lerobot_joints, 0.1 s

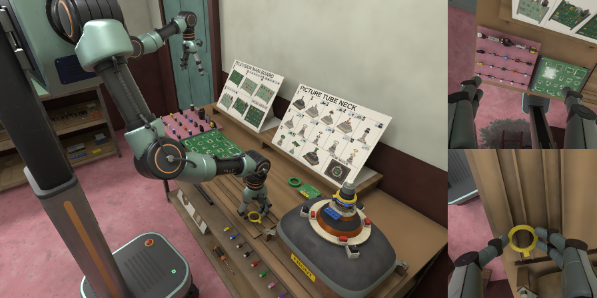R joints -4 27 71 29 -68 10, 360 -442 36, 1 0 -100, 94 -33 0, 41, tips 0 -30 145, 12 28 146, -12 29 146. L joints 53 0 55 0 -108 90, 657 237 360, 0 0 -100, 0 -100 0, 126, tips 0 75 145, 12 -74 147, -12 -74 147. Torso joints 849. Base. Camera -139 -849 760, 56 61 -56, 72 -69 -4
{"right_j1.pos": -4.5, "right_j2.pos": 26.8, "right_j3.pos": 71.1, "right_j4.pos": 28.9, "right_j5.pos": -68.3, "right_j6.pos": 10.3, "right_grip.pos": 32, "right_thumb_x.pos": 0.0, "right_thumb_y.pos": -29.5, "right_thumb_z.pos": 145.0, "right_index_x.pos": 11.5, "right_index_y.pos": 27.6, "right_index_z.pos": 146.2, "right_middle_x.pos": -11.5, "right_middle_y.pos": 29.1, "right_middle_z.pos": 146.2, "left_j1.pos": 53.0, "left_j2.pos": 0.0, "left_j3.pos": 54.7, "left_j4.pos": -0.1, "left_j5.pos": -107.7, "left_j6.pos": 90.0, "left_grip.pos": 100, "left_thumb_x.pos": 0.0, "left_thumb_y.pos": 75.1, "left_thumb_z.pos": 145.4, "left_index_x.pos": 11.5, "left_index_y.pos": -74.1, "left_index_z.pos": 146.5, "left_middle_x.pos": -11.5, "left_middle_y.pos": -74.1, "left_middle_z.pos": 146.5, "t1.pos": 848.6, "forward.pos": 0.0, "left.pos": 0.0, "turn_left.pos": 0.0}

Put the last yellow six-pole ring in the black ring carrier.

{"right_j1.pos": -7.2, "right_j2.pos": 31.1, "right_j3.pos": 79.9, "right_j4.pos": 32.2, "right_j5.pos": -73.8, "right_j6.pos": 16.9, "right_grip.pos": 21, "right_thumb_x.pos": 0.0, "right_thumb_y.pos": -10.4, "right_thumb_z.pos": 139.7, "right_index_x.pos": 11.5, "right_index_y.pos": 12.0, "right_index_z.pos": 142.3, "right_middle_x.pos": -11.5, "right_middle_y.pos": 13.3, "right_middle_z.pos": 142.2, "left_j1.pos": 52.9, "left_j2.pos": 0.0, "left_j3.pos": 54.8, "left_j4.pos": -0.1, "left_j5.pos": -107.7, "left_j6.pos": 90.0, "left_grip.pos": 100, "left_thumb_x.pos": 0.0, "left_thumb_y.pos": 75.2, "left_thumb_z.pos": 145.4, "left_index_x.pos": 11.5, "left_index_y.pos": -74.1, "left_index_z.pos": 146.5, "left_middle_x.pos": -11.5, "left_middle_y.pos": -74.1, "left_middle_z.pos": 146.5, "t1.pos": 848.7, "forward.pos": 0.1, "left.pos": -0.2, "turn_left.pos": 0.0}
